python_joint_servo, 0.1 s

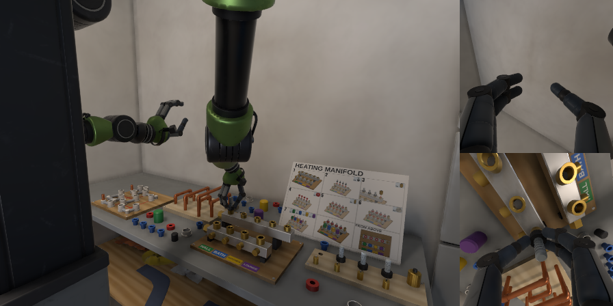R joints -40 28 56 -33 -70 -108, 548 113 120, -8 4 -100, -91 40 8, 17, tips 0 -17 144, 12 17 145, -12 18 146. L joints 0 -50 142 1 -15 -2, 394 222 479, 88 0 47, 47 0 -88, 44, tips 0 31 145, 12 -30 147, -12 -30 147. Torso joints 840. Base. Camera -195 -395 481, 81 56 -17, 57 -82 0
right.servo_j([-0.701, 0.496, 0.976, -0.581, -1.230, -1.893])
right.gripper.move(0.017)
right.move_thumb(0.000, -0.017, 0.144)
right.move_index(0.012, 0.017, 0.145)
right.move_middle(-0.012, 0.018, 0.146)
left.servo_j([0.006, -0.866, 2.482, 0.026, -0.257, -0.026])
left.gripper.move(0.044)
left.move_thumb(0.000, 0.031, 0.145)
left.move_index(0.012, -0.030, 0.147)
left.move_middle(-0.012, -0.030, 0.147)
torso.move(0.840)
base.move(0.000, 0.000, 0.000)

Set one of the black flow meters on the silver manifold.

right.servo_j([-0.710, 0.634, 0.739, -0.609, -1.530, -1.297])
right.gripper.move(0.002)
right.move_thumb(0.000, 0.005, 0.134)
right.move_index(0.012, -0.002, 0.137)
right.move_middle(-0.012, -0.003, 0.137)
left.servo_j([0.008, -0.865, 2.482, 0.035, -0.259, -0.036])
left.move_thumb(0.000, 0.032, 0.145)
